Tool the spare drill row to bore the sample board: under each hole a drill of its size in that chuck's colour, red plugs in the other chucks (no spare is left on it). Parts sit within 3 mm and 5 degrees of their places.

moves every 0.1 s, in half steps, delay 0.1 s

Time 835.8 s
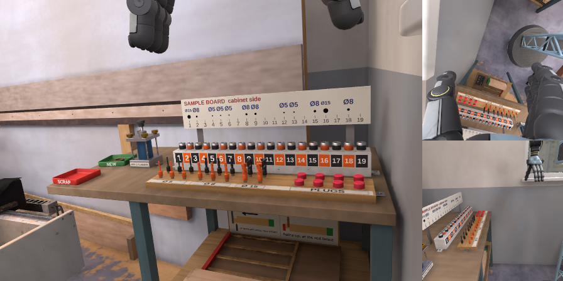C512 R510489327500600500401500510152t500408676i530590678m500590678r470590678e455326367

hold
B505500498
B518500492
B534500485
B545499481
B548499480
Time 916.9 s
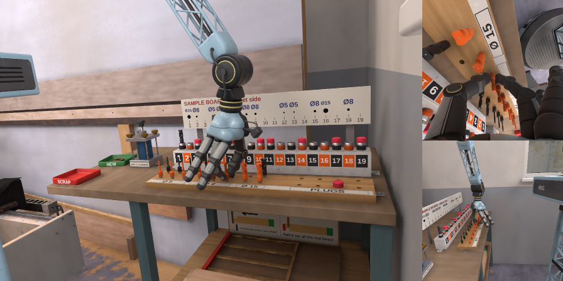C512 R509567456486598512423497436007t500484675i530616664m500514678r470612668e459403472

R492436517i500492505
R483424536i500492505r500498501
R472428561i500492505r500497502
R464442578i500492505r500496502
R458458589
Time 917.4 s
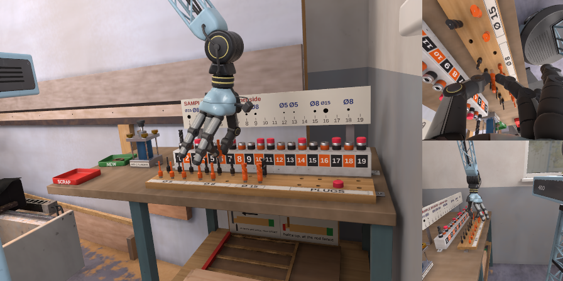C512 R505551465487598512423497436007t500484675i530604672m500514678r470607670e448391473

R458466593r500497502
R457470595r500495502
R457474597500500500500
R455480597
R455486597r500496502e437504532
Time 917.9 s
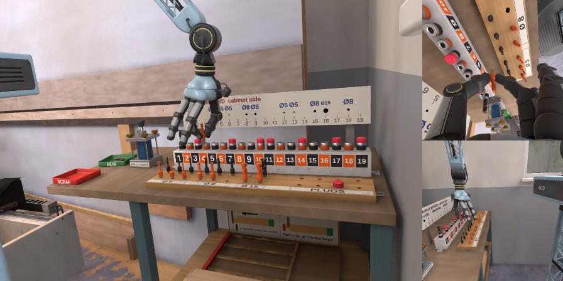C512 R494543490487598511423497436007t500484675i530600675m500514678r470600674e430386480

R455490597r500495502e441508533
R457496595
R465504580
R472514557
R484518530
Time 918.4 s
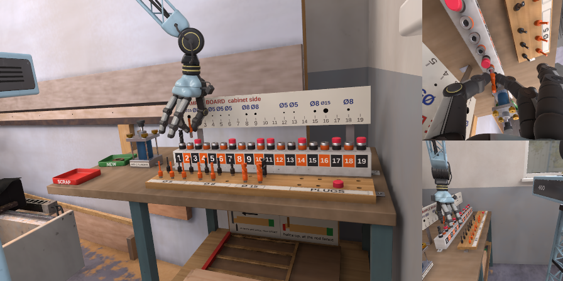C512 R483542513487598511423497436007t500484675i530600675m500514678r470595676e416388488

R494518511
R502512500
R502506498
R500502500
hold
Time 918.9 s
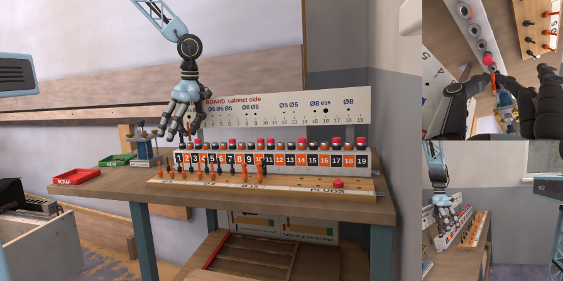C512 R482545515487598511423497436007t500484675i530600675m500514678r470595676e416391490

hold
hold
R500502498
R498506498
R496510498
R498510498
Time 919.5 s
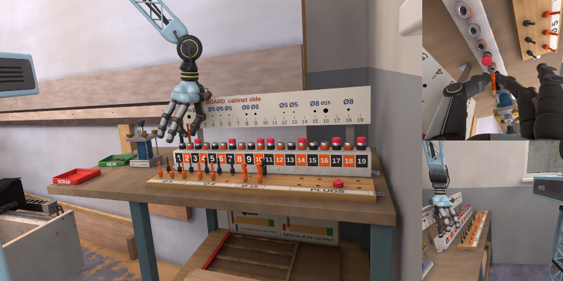C512 R482546515487598512423497436007t500484675i530600675m500514678r470595676e416391490

R500510500
R502510502498500502500
R500512502498500504500
R500512502
R502512500498500502500
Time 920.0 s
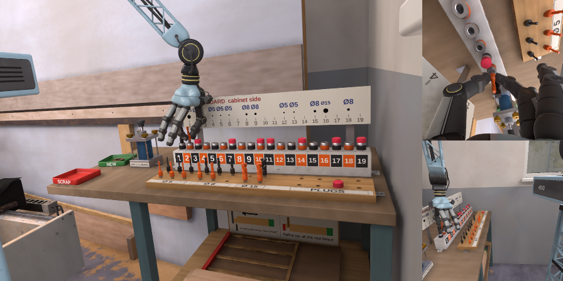C512 R482549515485598510423495436007t500484675i530600675m500514678r470595676e417393491

R500510500
R500510502
R500506500500500502500
hold
hold
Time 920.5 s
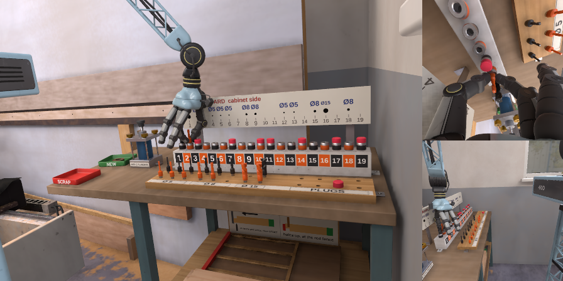C512 R482551515484598509423493436007t500484675i530600675m500514678r470595676e418396492

hold
Rt500516493m500474487
R500502500t500504499m500494498
Rt500499500m500501500
hold
Rt500499500
R500500500t500499500m500500499
R500498500t500496500m500503500
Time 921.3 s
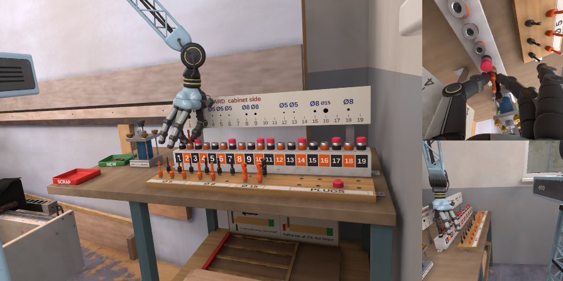C512 R482551515484598509423493436011t500482676i530600675m500517678r470595676e419396492

R500492500t500492500i500510494m500508500r500512494
R500482498t500490500i500514491m500509500r500517491
R499472490t500494500i500515490m500506500r500517490
R501472464i500514490r500516489
R503478434500500498500i500512491r500513490
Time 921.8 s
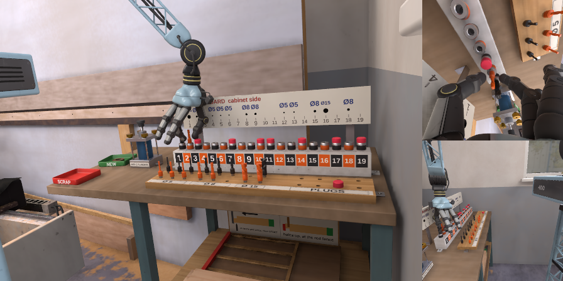C512 R482547514484598509423493436029t500473676i530614666m500525678r470611667e418392490

R499486411i500508493r500510492
R493494400502500498500r500506495
R489502398i500503497e524470467
R487508397i500505496
R487516399500500500500
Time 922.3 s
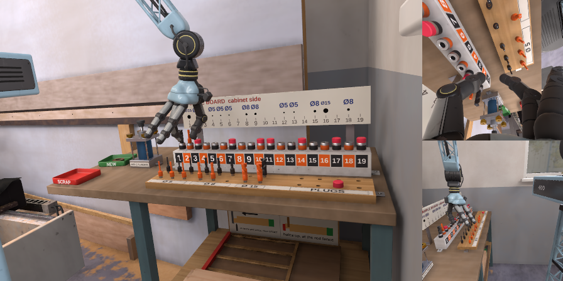C512 R481545493485598511423496436029t500473676i530621661m500525678r470624658e422384483

R486522407500500498500i500503497
R490528424
R493530449
R495528475
R499520492
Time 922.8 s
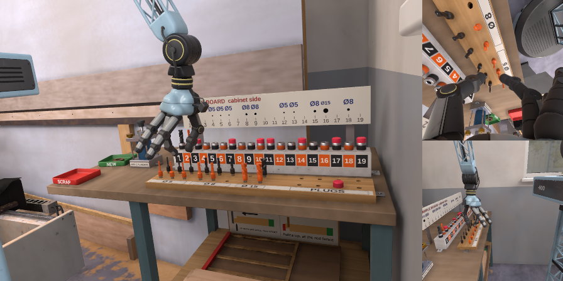C512 R478551472487598512423497436029t500473676i530625657m500525678r470624657e432382476

R500512500
R500506502
hold
hold
hold
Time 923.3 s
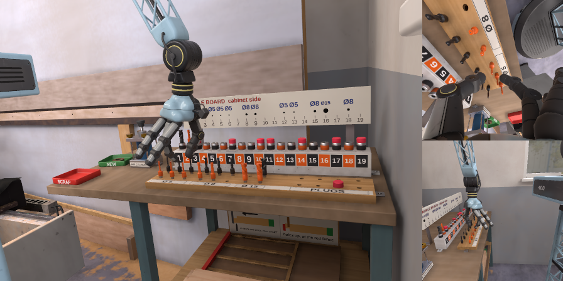C512 R478554471486598511423497436029t500473676i530625657m500525678r470624657e434384477

R500518500t500503500m500496500
R500536500t500505500m500495500
R500554500m500494500
R500556500t500504500m500494500e528544514
R498544500t500504500m500494500e523536511
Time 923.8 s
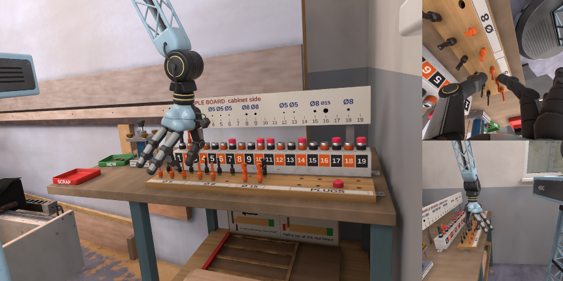C512 R478563471486598511423496436020t500477676i530625657m500520678r470624657e438389479

R500526502t500504500m500494500e513522506
R500512500t500504500m500494500e508510501
Rt500504500m500494499e504504501
Rt500504498i500499501m500492496r500500501
Rt500513494i500493506m500478489r500495504
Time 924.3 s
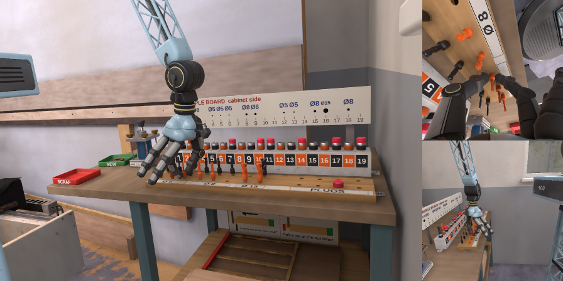C512 R478568471486598511423497436010t500481676i530625657m500514679r470624657e441395480

Rt500522489m500466480r500493506
R502496500t500524488i500492506m500464479r500492506
R500478500t500523489i500492506r500492506
R502456502i500492506r500492506
R508430515i500492505r500492505
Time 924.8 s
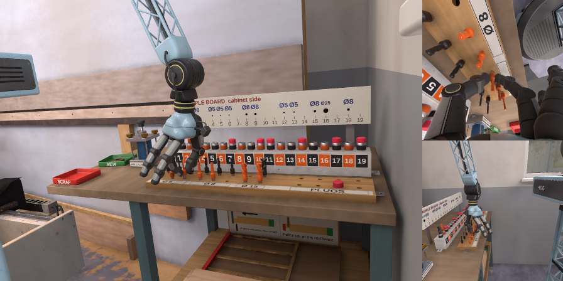C512 R478565471486598511423496436007t500483674i530614665m500513677r470614665e440394480

R514418532i500492505r500492505
R525420554500502500500i500492505r500492505
R535432571500504500500i500492505r500492505
R542448584500504500500i500492505r500492504e457500521
R545460592500504500500i500494503r500492504
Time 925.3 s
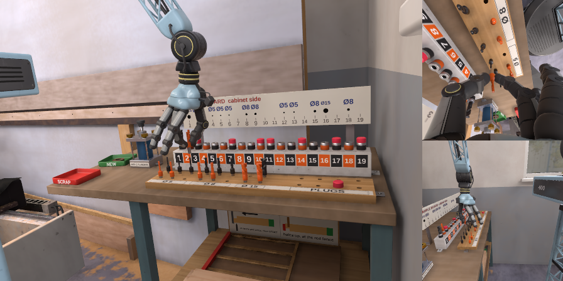C512 R485545485487598512422497438007t500483674i530601674m500513677r470601673e427383480

R546472597500504500500
R547480593500504500500
R540498578502504500500i500497501r500498501
R531510560
R516518532502502498500
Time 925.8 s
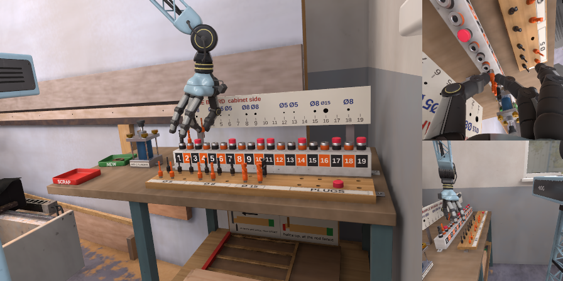C512 R495541506487598512420496440007t500483674i530596676m500513677r470595676e424389486

R505518511
R500514500
R500506500
R500502500
hold
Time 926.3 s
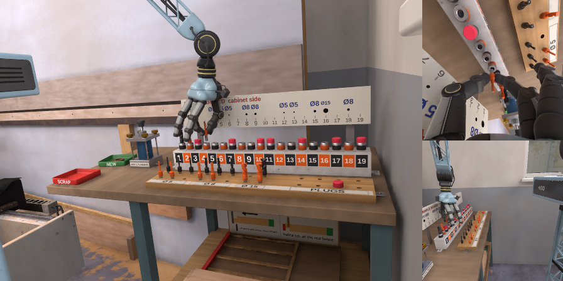C512 R496545508487598512420497441007t500483674i530595676m500513677r470595676e426393488

hold
hold
R500502500
R498506500
R496510499
R496512499
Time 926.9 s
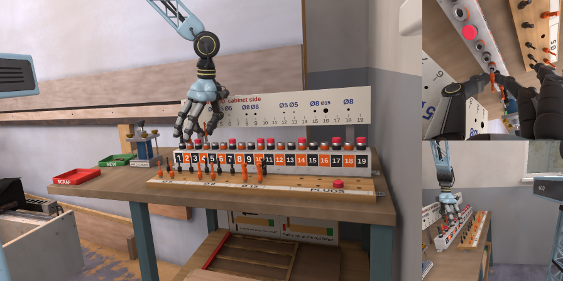C512 R496546508487598512420497441007t500483674i530595676m500513677r470595676e426393488

R498512500
R502510500498500502500
R502510500498500504500
R502512500
R500512500500498502500
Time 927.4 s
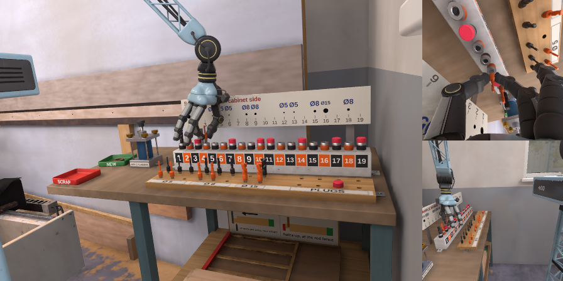C512 R496549509486598511420495441007t500483674i530595676m500513677r470595676e427396489

R500510500498498502500
R500510500498500502500
R500508500
hold
R500500500
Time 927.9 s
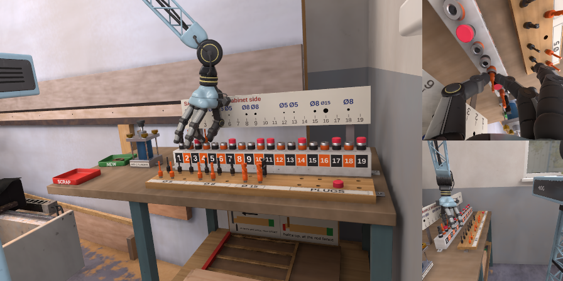C512 R496551509485598510420494440007t500483674i530595676m500513677r470595676e428399490

hold
Rt500519491m500469483
R500500500t500508497m500486494
Rt500499500m500499500
R500502500m500501500
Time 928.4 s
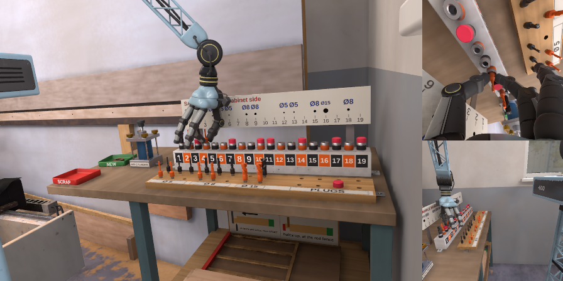C512 R496551509485598510420494440009t500482675i530595676m500514678r470595676e428399490

hold
R500498500t500500499m500500499
R500494500t500498500m500501500
R500486498t500493500i500507497m500507499r500507497
R501476494t500489501i500517491m500511500r500517491
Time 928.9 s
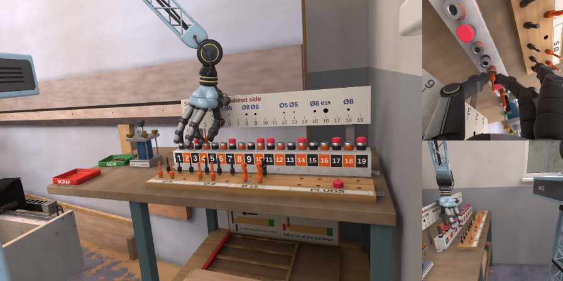C512 R496551509485598510420494440013t500480675i530595676m500516678r470595676e428399490

R500472472t500492501i500520488m500508500r500522486
R499476443500502500500t500497501i500519487r500519487
R488484420502506498500i500514490r500513490e503462474
R471492412502506498500t500501500i500509493r500507494
R450506419500506498500t500501500i500504496r500504496
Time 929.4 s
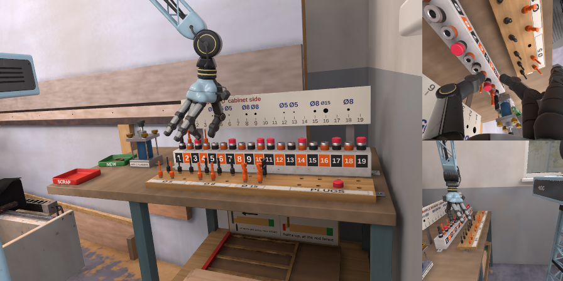C512 R495545496486598512418495442030t500472676i530622660m500525678r470621660e428391485

R441520430500506498500i500502498
R450532447500506498500i500503497
R466536467i500503497
R482532486500502500500i500504496
R492524497
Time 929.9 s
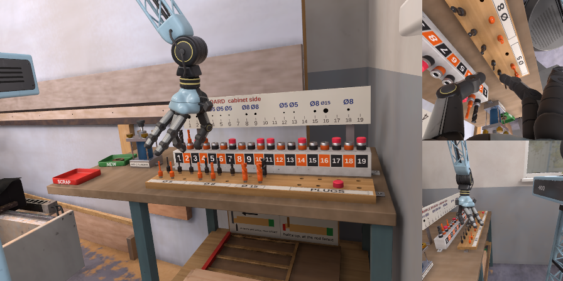C512 R483552482488598513416497446029t500473676i530621660m500525678r470624657e430385480

R498514498
R500506500
hold
R500500500
hold
hold
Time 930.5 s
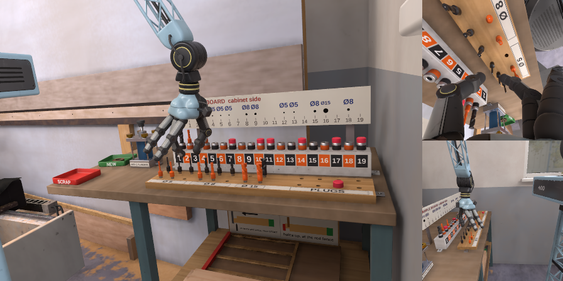C512 R483554482488598513416497446029t500473676i530621660m500525678r470624657e431387481

R500518500t500501500i500504497
R500536500t500504500m500496500
R500554500t500505500
R500556500m500496500
R500544498t500505500m500496500
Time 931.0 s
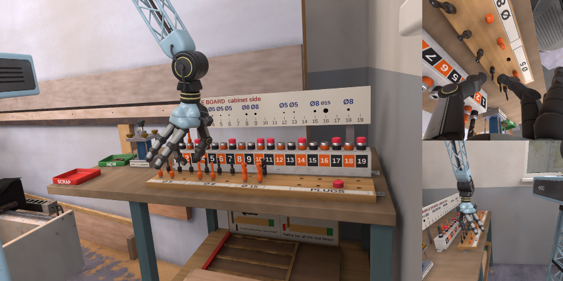C512 R483564482488598513416497446022t500477676i530624657m500522678r470624657e436395483

R500526500t500505500m500496500
R500512500m500496500
Rt500505500m500496500
Rt500505500m500496500
Rt500502500m500499500
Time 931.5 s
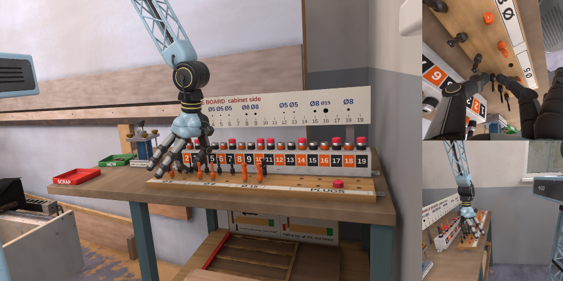C512 R483568482488598513416497446012t500482676i530625657m500517678r470624657e438397484

Rt500508497i500497503m500487495r500497503
R500496500t500516492i500493506m500473487r500494505
R500480500t500524487i500493506m500463479r500493506
R502458502t500523488i500492506m500465480r500492506e474472499
R514438516t500523489i500492506m500464480r500492506
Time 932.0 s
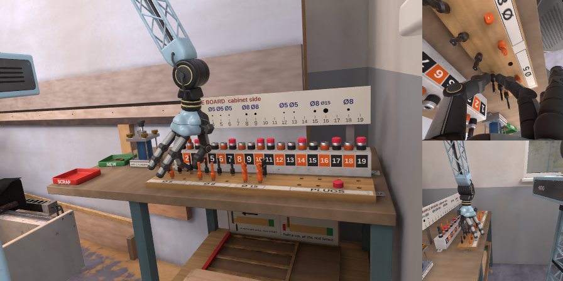C512 R483565482488598513416497446007t500485675i530618662m500515677r470618662e438396483

R528428534i500492506r500492506
R546428552i500492505r500492505
R554434563i500492505r500492505
R560442568i500493504r500492505
R560450568i500492504r500492505
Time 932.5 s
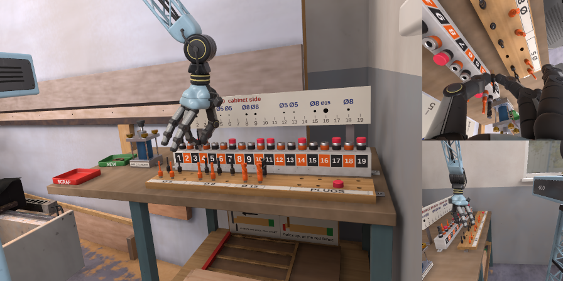C512 R493548493488598513416497446007t500485675i530606671m500515677r470606670e429389483

R553470559r500492504
R540490548i500494503
R523508525i500494503r500496502
R509514509r500497501
R500512500
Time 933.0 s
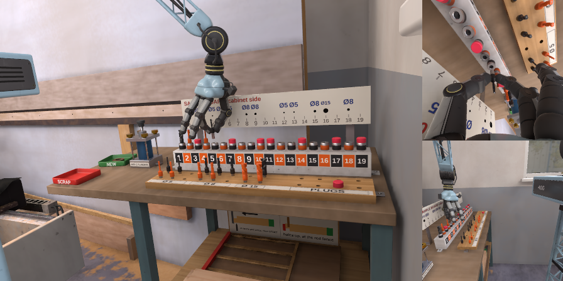C512 R503543505488598513416496446007t500485675i530596676m500515677r470597675e429393486

hold
R500502500
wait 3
R500502498
R502506498
R502510496
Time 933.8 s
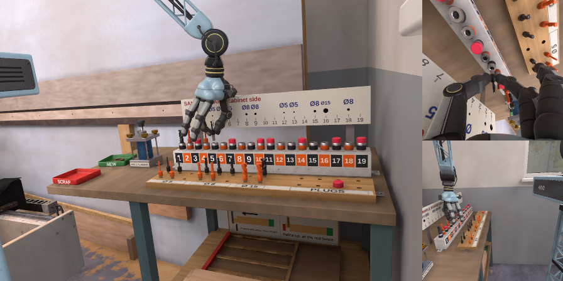C512 R503545505488598513416497446007t500485675i530595676m500515677r470595676e430394486

R502512498
R500512500
R500510502
R502510500498500502500
R502510500498500504500
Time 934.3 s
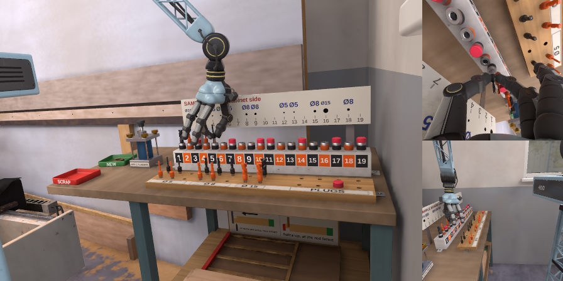C512 R504548505488598513416497446007t500485675i530595676m500515677r470595676e432397487

R502512500
R500512500498500502500
R500510500498500502500
R500508500
hold
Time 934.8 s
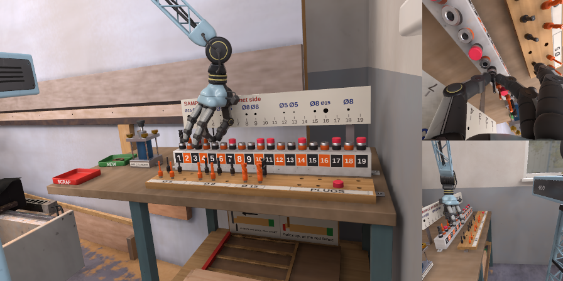C512 R504551505486598511416494446007t500485675i530595676m500515677r470595676e433400488

hold
R500500500
hold
Rt500511495m500480491
R500500500t500499500m500499500
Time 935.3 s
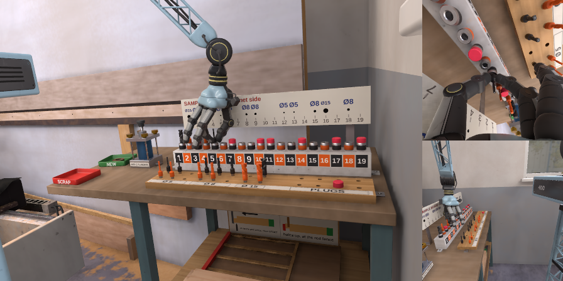C512 R504551505485598511416494446007t500485675i530595676m500515677r470595676e433400488

Rm500501500
hold
Rt500500499
R500496500t500499500m500500499
R500488498t500495500i500502499m500504500r500502499
